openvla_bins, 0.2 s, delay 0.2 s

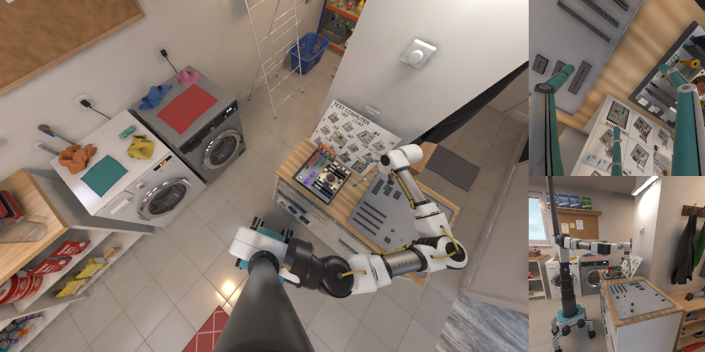R 592 16 999, 1 36 93, -81 -54 21, 175, tips 0 -95 200, 83 47 200, -82 47 200. Base. Camera 1063, -1 -36 -93

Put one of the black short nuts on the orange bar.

151 160 119 128 135 146 206 128 135 127 122 125 127 134 125 127 128 128 128
